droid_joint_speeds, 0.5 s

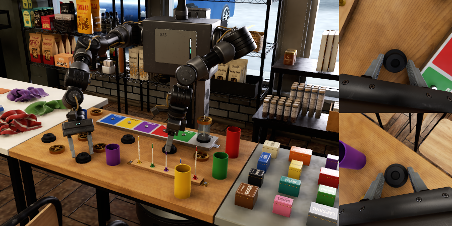R joints 90 9 -118 43 -36 21 95, 783 -118 29, 38 38 -85, 71 -71 0, 54. L joints 104 20 -125 87 -47 16 85, 598 153 27, 5 -20 -98, -97 -26 0, 54. Torso joints 657. Base. Camera 1736 604 669, -86 -34 -38, -37 93 1

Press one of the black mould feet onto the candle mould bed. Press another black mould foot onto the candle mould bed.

[-0.03, -0.04, -0.02, -0.07, 0.00, 0.03, -0.02, 0.69, -0.02, -0.01, 0.00, -0.02, 0.01, -0.01, 0.00, 0.69, -0.001, 0.000, 0.000, 0.000]
